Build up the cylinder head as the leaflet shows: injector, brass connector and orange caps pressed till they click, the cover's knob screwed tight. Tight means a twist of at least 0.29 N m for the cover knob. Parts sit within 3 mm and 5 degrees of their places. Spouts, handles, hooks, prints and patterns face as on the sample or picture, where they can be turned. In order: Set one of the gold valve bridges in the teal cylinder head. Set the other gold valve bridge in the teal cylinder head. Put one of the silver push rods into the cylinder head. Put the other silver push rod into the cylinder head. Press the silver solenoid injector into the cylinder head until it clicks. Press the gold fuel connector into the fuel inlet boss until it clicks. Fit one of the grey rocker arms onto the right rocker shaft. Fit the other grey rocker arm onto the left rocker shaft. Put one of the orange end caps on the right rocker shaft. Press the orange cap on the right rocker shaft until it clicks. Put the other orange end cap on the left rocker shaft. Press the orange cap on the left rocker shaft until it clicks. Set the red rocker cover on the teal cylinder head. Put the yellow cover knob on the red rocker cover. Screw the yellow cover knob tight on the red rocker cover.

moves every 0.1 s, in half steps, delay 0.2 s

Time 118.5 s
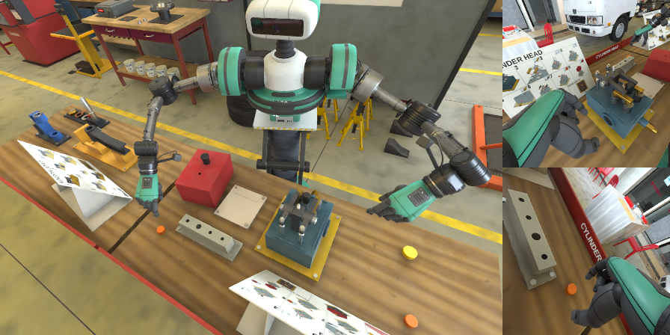C547 R397683374482598500503500400040t515509625i515584625m506543574r490540566l478539559e397630482 L580651349467586540578501563029t515484624i515423625m506456574r490460566l479461559e631634422

R488556479498502516500 L521500501502498501500
R496540492 L506498500
R498522499
hold
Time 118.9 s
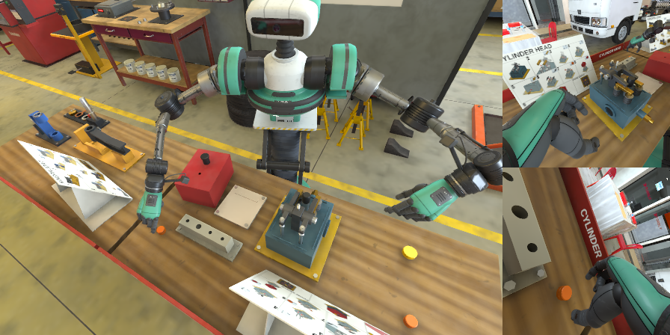C547 R394694368468595499500499400040t515509625i515584625m506543574r490540566l478539559e400638477 L588651349465584541576500564029t515484624i515423625m506456574r490460566l479461559e632633423

hold
hold
R500526500t500506500i500495500
R499550502t500511500i500489500
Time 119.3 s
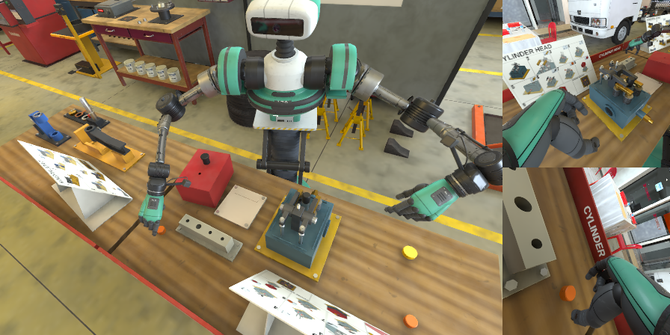C547 R393697367467594499500499400040t515509625i515584625m506543574r490540566l478539559e401639476 L588651349465584542577501564029t515484624i515423625m506456574r490460566l479461559e632633423

R501552503t500512500i500488500
R500532500t500511500i500488500
R500516500t500509500i500495500
Rt500504500i500494500
